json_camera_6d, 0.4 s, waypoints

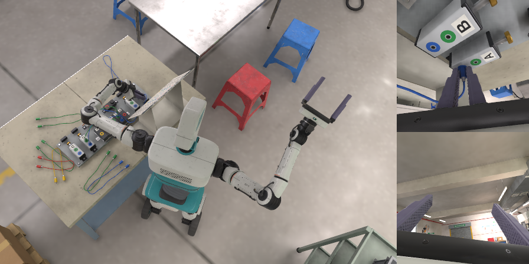R 581 -185 1420, 54 -81 -25, 84 53 11, 128. L -366 -232 2206, 50 22 84, -33 -85 42, 16. Base. Camera 1995, 10 -43 -90
{"right": {"position": [0.581, -0.185, 1.420], "rotation": [-0.045, 0.265, -0.963, 0.844, 0.526, 0.105], "gripper": 0.128}, "left": {"position": [-0.366, -0.232, 2.206], "rotation": [-0.802, 0.484, 0.352, -0.328, -0.847, 0.418], "gripper": 0.016}, "base": [0.000, 0.000, 0.000]}

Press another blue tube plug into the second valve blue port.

{"right": {"position": [0.581, -0.185, 1.420], "rotation": [-0.045, 0.265, -0.963, 0.844, 0.527, 0.106], "gripper": 0.128}, "left": {"position": [-0.372, -0.235, 2.193], "rotation": [-0.801, 0.484, 0.352, -0.328, -0.847, 0.419], "gripper": 0.029}, "base": [0.000, 0.000, 0.000]}
